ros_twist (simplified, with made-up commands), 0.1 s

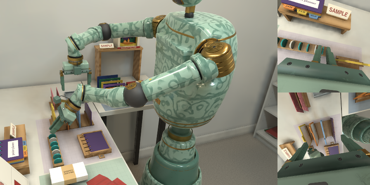R 494 -179 993, 0 0 -100, -100 -8 0, 110. L 616 -37 861, 64 5 -76, 8 -100 0, 16. Base. Camera 628 980 1546, -33 -83 -44, -94 33 8

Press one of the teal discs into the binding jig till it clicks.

right_twist: {linear: {x: 0.000, y: 0.000, z: 0.000}, angular: {x: 0.00, y: 0.00, z: 0.00}}
right_gripper: {position: 0.110}
left_twist: {linear: {x: 0.005, y: -0.002, z: -0.026}, angular: {x: 0.00, y: 0.00, z: 0.00}}
left_gripper: {position: 0.016}
cmd_vel: {linear: {x: 0.000, y: 0.000}, angular: {z: 0.00}}
